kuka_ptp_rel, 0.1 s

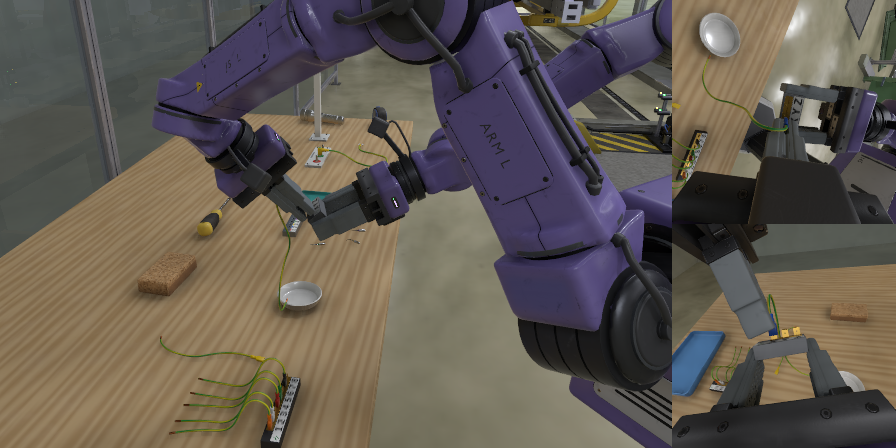R joints 137 -15 48 90 148 -14 9, 494 266 213, 39 82 -42, 91 -42 2, 49. L joints 156 14 -20 92 64 -100 -23, 489 300 244, -3 -67 -74, -33 -70 64, 4. Torso joints 678. Camera -135 623 563, 77 -47 -44, -52 -86 0

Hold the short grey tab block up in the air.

R: PTP_REL {A1 -0.21, A2 0.05, A3 0.01, A4 -0.15, A5 -0.17, A6 0.11, A7 -0.04}
R: GRIP(39.3)
L: PTP_REL {A1 1.08, A2 -0.06, A3 -0.67, A4 1.82, A5 0.21, A6 2.26, A7 -1.94}
L: GRIP(0.0)
